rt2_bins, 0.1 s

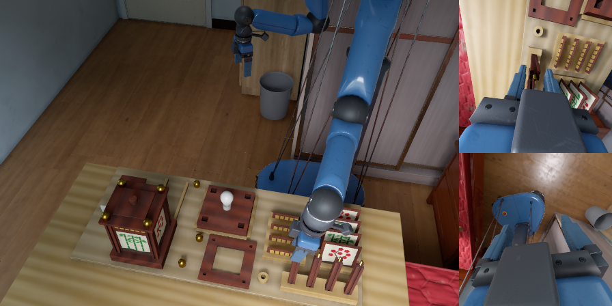R 310 -225 983, 1 0 -100, 0 -100 0, 94. L 473 619 977, 15 -9 -98, -52 -85 0, 35. Base. Camera 829 1082 1940, -23 -65 -72, -94 33 0

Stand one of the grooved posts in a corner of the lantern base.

0 128 128 128 128 128 128 0 127 128 117 128 128 128 159 128 128 128
